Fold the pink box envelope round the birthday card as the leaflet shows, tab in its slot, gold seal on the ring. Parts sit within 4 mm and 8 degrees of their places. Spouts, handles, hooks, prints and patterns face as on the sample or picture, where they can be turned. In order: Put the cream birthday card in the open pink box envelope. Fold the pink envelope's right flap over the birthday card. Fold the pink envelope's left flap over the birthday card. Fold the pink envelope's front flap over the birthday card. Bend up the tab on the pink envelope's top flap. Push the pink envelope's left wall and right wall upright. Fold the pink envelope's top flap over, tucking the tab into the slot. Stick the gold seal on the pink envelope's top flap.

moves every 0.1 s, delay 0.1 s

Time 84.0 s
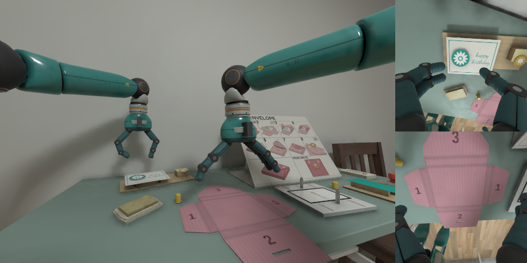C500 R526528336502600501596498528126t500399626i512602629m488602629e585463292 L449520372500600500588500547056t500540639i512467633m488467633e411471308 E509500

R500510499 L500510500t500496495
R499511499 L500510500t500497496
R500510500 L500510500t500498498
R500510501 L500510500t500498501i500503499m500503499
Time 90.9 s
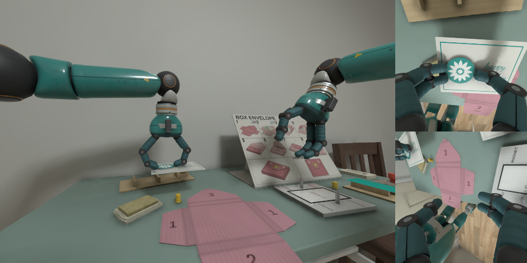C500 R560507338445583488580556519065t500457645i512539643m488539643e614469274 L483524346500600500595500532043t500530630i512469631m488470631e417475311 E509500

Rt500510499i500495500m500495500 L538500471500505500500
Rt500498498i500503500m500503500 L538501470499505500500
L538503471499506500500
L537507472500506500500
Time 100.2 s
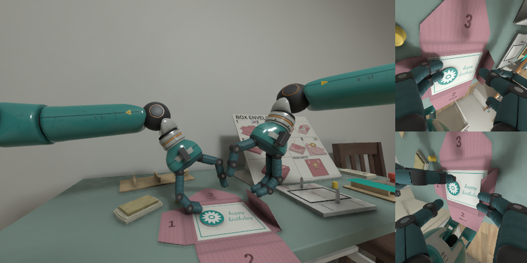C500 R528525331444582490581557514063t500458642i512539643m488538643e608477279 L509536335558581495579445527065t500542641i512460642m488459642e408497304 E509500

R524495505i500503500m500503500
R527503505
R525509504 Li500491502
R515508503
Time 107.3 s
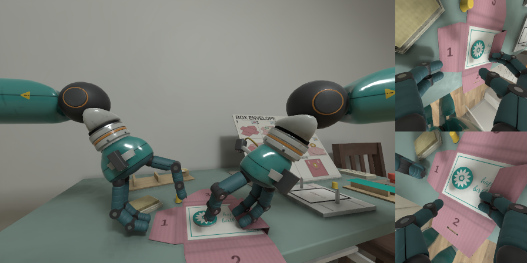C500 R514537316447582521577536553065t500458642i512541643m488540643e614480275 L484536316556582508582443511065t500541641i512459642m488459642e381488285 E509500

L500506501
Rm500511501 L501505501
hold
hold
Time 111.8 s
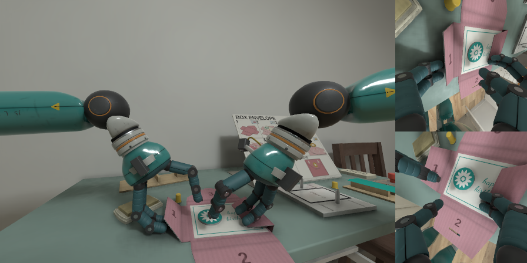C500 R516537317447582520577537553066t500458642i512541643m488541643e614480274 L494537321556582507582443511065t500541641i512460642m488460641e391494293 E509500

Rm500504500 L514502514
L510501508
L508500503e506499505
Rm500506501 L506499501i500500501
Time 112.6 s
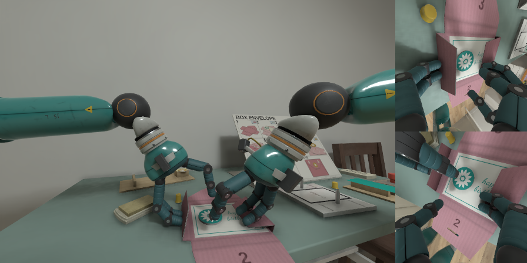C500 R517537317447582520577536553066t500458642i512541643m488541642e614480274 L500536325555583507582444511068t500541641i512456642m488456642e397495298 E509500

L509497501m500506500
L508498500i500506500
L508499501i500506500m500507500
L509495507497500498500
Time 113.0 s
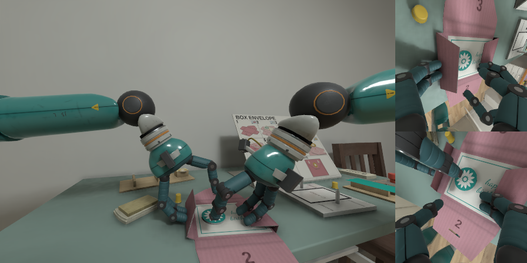C500 R517537317447583520577536553067t500458642i512541643m488542642e614480274 L503535326555583507582444511067t500541641i512457642m488456642e399495299 E509500

Rm500504502 L509491513494500498500i500507499m500508499
L510493514494502502500
Rm500503502 L510497511495505506500m500506499
Rm500503502 L510500509496505507500m500501500
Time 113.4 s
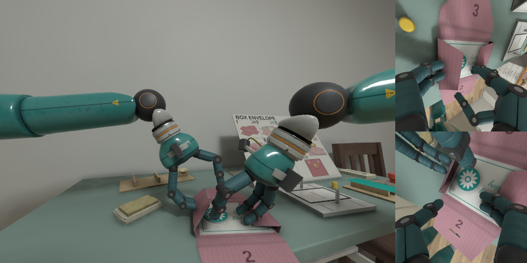C500 R517537317447582521577536553067t500458642i512541643m488543642e614480274 L507533330552585498585449513061t500541641i512462642m488464642e407494304 E509500

L510501509497505508500i500501500m500497500
Rm500502502 L509503509498504509500i500499500m500496500
L508503508500503509500
Rm500502502 L508504508500503509500i500498500
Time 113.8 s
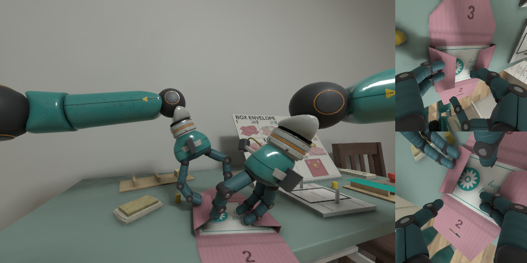C500 R517537317447582521577536553066t500458642i512541643m488542643e614480274 L510533334540591492591460509062t500541641i512463641m488461642e418491309 E509500

L508504508500504509500
L509507509500504512500i500498501
Rm500502502 L509508509500504515500i500498501
L506505506500503510500i500498501
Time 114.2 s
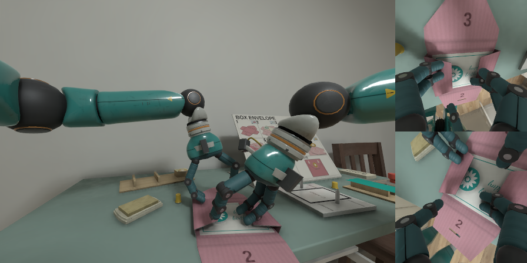C500 R517537317447583521577535553066t500458642i512541643m488542643e614480274 L514536337522597490597478503064t500541641i512461642m488460641e432487313 E509500

Li500498501
Rm500502502 Li500498500
L499501501500500500500
L500501501
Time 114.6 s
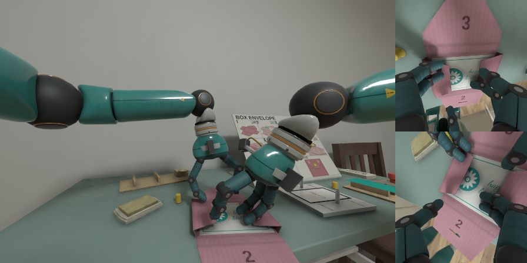C500 R517537317447583521577535553066t500458642i512541643m488542643e614480274 L514537338519598490598481502064t500541641i512460642m488460641e435486313 E509500

hold
Rm500502501
hold
L506503502500502503500
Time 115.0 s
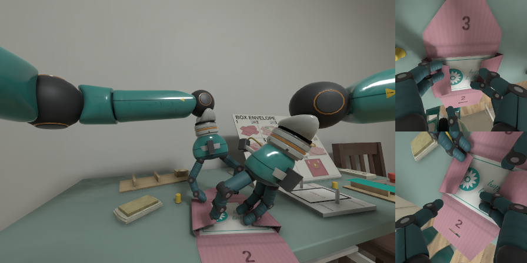C500 R517537317447583521577535553066t500458642i512541643m488541643e614480274 L514537338519598490598481502065t500541641i512459642m488460641e435486313 E509500

L517507506501506509500
L518510507501507513500i500501500
L509511503501505514500m500499501
L499510500501502511500
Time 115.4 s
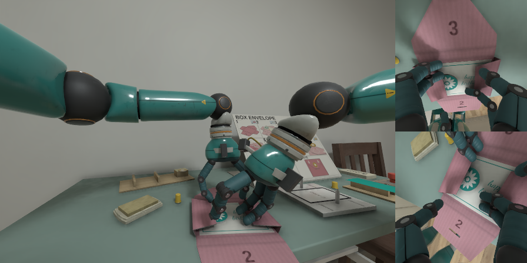C500 R517537318447582521577536554066t500458642i512541643m488541643e614480274 L519540340501599489600498494065t500541641i512459642m488460642e451484313 E509500

L496508500
Rm500502501 L496509500500500502500
L496509500
hold
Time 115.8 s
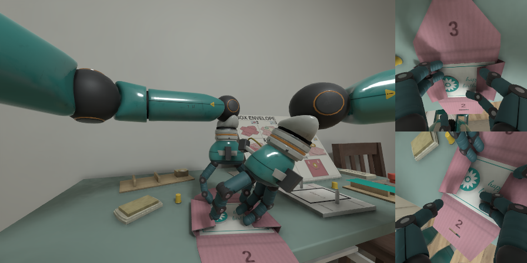C500 R517537318447582521577536554066t500458642i512541643m488542643e614480274 L519541340498600491600501493066t500543640i512459642m488460642e452484314 E509500

hold
hold
R498500498 Lt500498501m500498500
R499494497
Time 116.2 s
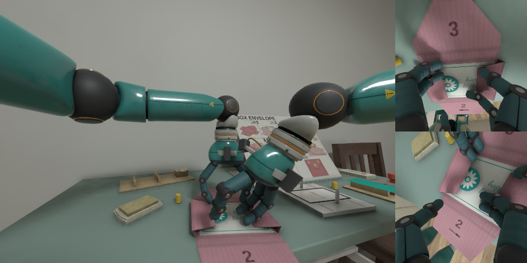C500 R516537317447582520577536553066t500458642i512541643m488542643e614480274 L519541340499600491600500493066t500543640i512459642m488460642e452484314 E509500

R499487496
R501483493499501501500m500499499 Lt500497502
R504488488496503502500m500498499
R506495484491505502500
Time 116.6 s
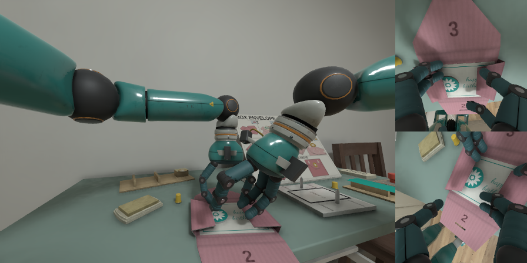C500 R517531313446582519577539551066t500458642i512541643m488542643e616477272 L519541340499600491600500493066t500543641i512459642m488459642e452484313 E509500

R508497479488506503500e509493490
R509497476487508504500 Lt500497501
R510497475486508503500
R510498475485508503500 Lt500496500m500499499
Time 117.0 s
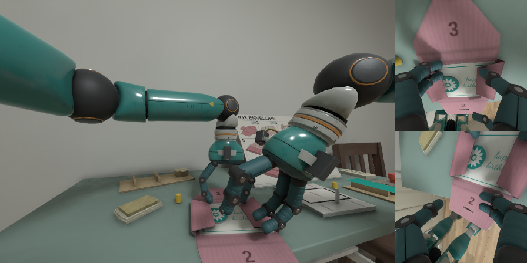C500 R521530303444582509579551533066t500458642i512541643m488541643e621475267 L519541340499600491600500493066t500542641i512459642m488459642e452484313 E509500

R510497476486508504500
R509498476486508504500
R508500476486508503500
R507503477487507502500
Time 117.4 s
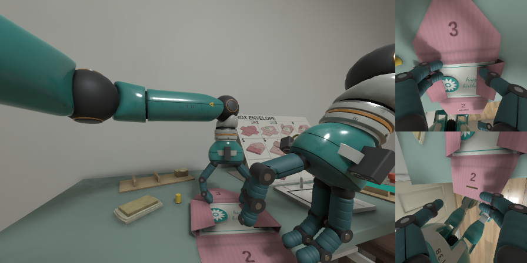C500 R525529291440580499579560511066t500458642i512541643m488541643e627474259 L519541340499600491600500493065t500541641i512459642m488459641e452484313 E509500

R506511478492504502500 Lm500500501
R504517479
R501512487
R500505496 Lt500498501
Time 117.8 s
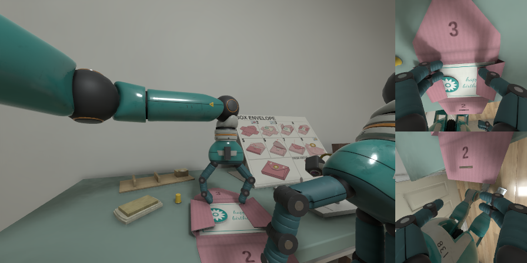C500 R527534283438578496578562504066t500458642i512541643m488541643e630475255 L519541340499600491600500493064t500541641i512459642m488459642e452484313 E509500

Lt500499501
hold
hold
R500513501
R500524502e498511503
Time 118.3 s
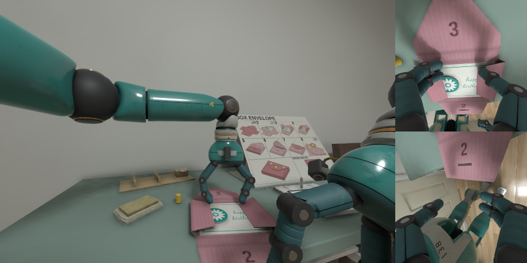C500 R527535283438579496578562504066t500458642i512541643m488541643e629477255 L519541340499600491600501493064t500541641i512459642m488460642e452484313 E509500

R500522506e497509505
R499514511 Lt500499501
R499506514
R499499515
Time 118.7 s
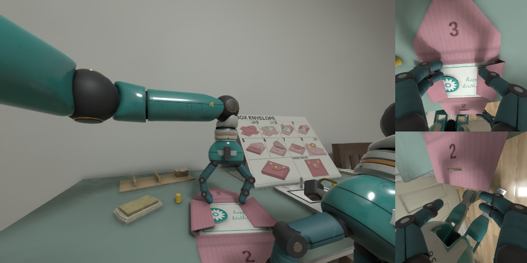C500 R526543286438579496578562504066t500458642i512541643m488541643e628480257 L519541340499600491600500493064t500541641i512459642m488460642e452484314 E509500

R500491511 Lt500500501
R500486506
R500485504
R500487506
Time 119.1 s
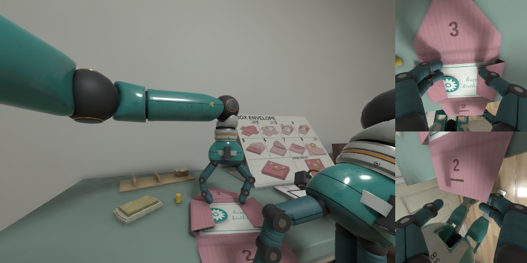C500 R526539290438579496578562504066t500458642i512541643m488541643e627478258 L519541340499600491600501493064t500541641i512459642m488460642e452484313 E509500

R501493515500500503500
R501496523500500506500
R501488521
R500478517
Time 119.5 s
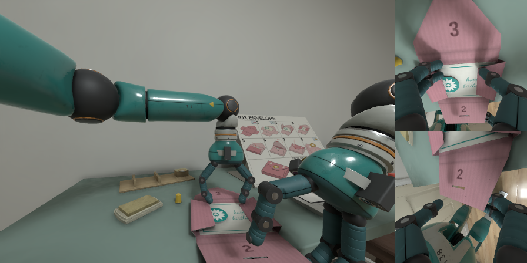C500 R527535295435576496576565504066t500458642i512542643m488541643e627479259 L519541340499600491600501493065t500541641i512459642m488460642e452484314 E509500

R498474520
R497477526e490491514
R495485530505500499500i500499500e489492515
R493495531511500496500
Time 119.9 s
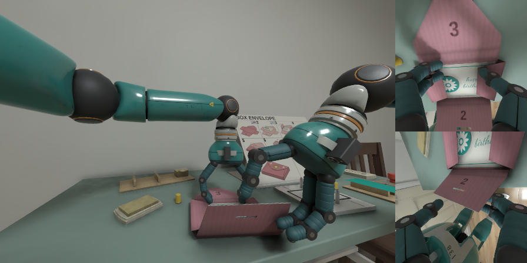C500 R526524306434575497575566505067t500458642i512542643m488541643e623475264 L519541340499600491600501493065t500541641i512459642m488460642e452484313 E509500

R491506528515501493500
R491512524515502492500i500498500 Lt500501500
R494515516507501495500
R498514509499500498500
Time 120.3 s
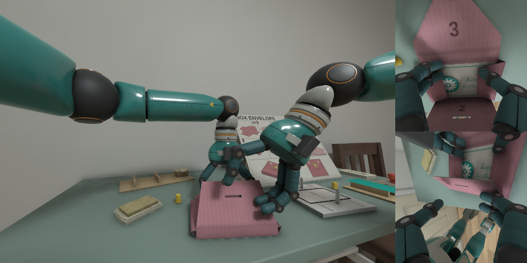C500 R522527317442580513581556516066t500458642i512541643m488541643e618475270 L519541340499600491600501493065t500542641i512459642m488460642e452484313 E509500

R500510504497500500500 Lt500500501
Ri500502501
hold
Ri500503501 Lt500500502
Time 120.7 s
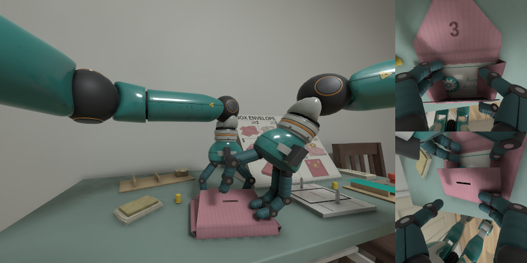C500 R522530318442581511581556514065t500458642i512539643m488541643e618476271 L519541340499600491600501493065t500542640i512459642m488460642e452484313 E509500

R500502501i500504501
hold
Ri500504500
Ri500504500 Lm500499500
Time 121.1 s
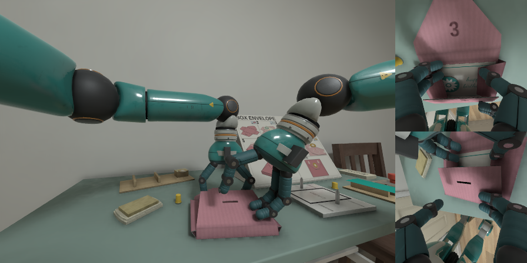C500 R522530318442581511581556514065t500458642i512539643m488541643e618476271 L519541340499600491600501493065t500542641i512459642m488460642e452484313 E509500

R500501501499500500500i500505500
R500503503495500499500
R500506504490500499500
R500506504490500500500i500505500
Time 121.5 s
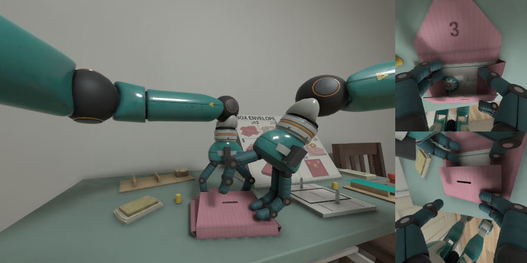C500 R522531319443582507582556511066t500458642i512540643m488541643e616477273 L519541340499600491600501493065t500542641i512459642m488460642e452484313 E509500

R500505503492500500500
R500503501495500500500 L498504500
L498499500
L498491501
